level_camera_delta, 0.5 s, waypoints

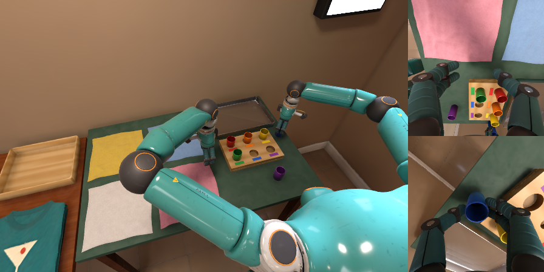R 370 773 727, 0 100 1, -48 0 -88, 33, tips 0 -25 145, 12 24 147, -12 24 146. L -2 687 508, -2 100 1, -26 -1 97, 61, tips 0 40 146, 12 -38 147, -12 -39 147. Base. Camera 1685, -1 75 66, 100 1 0

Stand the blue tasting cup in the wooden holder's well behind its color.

R494434494500500500485t500509497i500493498m500495499 L500500500500500500501t500499500i500500500m500499500 B500500500
